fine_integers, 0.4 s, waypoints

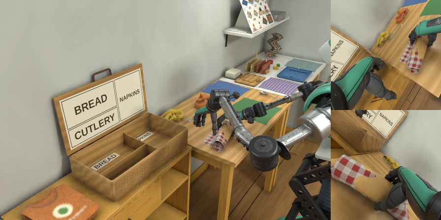R 542 9 837, 34 10 -93, 90 23 36, 63, tips 17 -6 124, 21 71 126, 4 72 126, -13 71 122, -28 90 109. L 517 231 963, -8 4 -100, -90 42 9, 85, tips 15 3 125, 21 -97 125, 4 -97 126, -13 -98 121, -27 -95 107. Base. Camera -87 1342 1712, 54 -70 -46, -80 -61 0
54235,862,83748,17733,22885,4338,6280,1679,-639,12374,2136,7123,12611,369,7158,12584,-1300,7136,12224,-2777,9027,10888,51704,23131,96293,16604,-26051,-1155,8501,1483,300,12458,2132,-9660,12510,357,-9740,12570,-1254,-9771,12129,-2737,-9512,10690,0,0,0

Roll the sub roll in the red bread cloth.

54466,1115,83571,18916,23671,2343,4794,1522,573,12555,2121,6440,12501,385,6861,12507,-1246,6754,12148,-2762,9037,10897,51207,22891,95420,17522,-25902,-357,8537,1490,290,12461,2142,-9733,12506,352,-9815,12542,-1259,-9833,12166,-2727,-9713,10576,1,-7,1
